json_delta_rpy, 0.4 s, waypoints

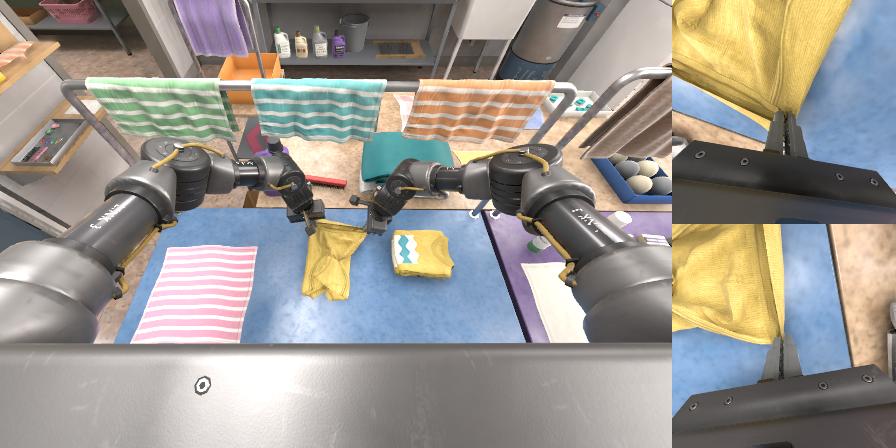R 564 -106 887, 14 20 -97, 99 -8 12, 2. L 579 77 890, 14 -14 -98, -6 99 -15, 4. Base. Head 0 58. Camera 119 0 1626, 53 0 -85, 0 -100 0

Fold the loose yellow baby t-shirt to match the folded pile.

{"right": {"position": {"x": 4.5, "y": 1.3, "z": 12.8}, "rotation": {"roll": -0.2, "pitch": -1.8, "yaw": 1.0}, "grip": 0.04}, "left": {"position": {"x": 1.6, "y": -0.7, "z": 14.9}, "rotation": {"roll": 0.0, "pitch": -1.6, "yaw": 0.0}}, "base": {"forward": -0.4, "left": 0.0, "turn_left": 0.0}, "head": {"pan": 0.1, "tilt": 0.0}}
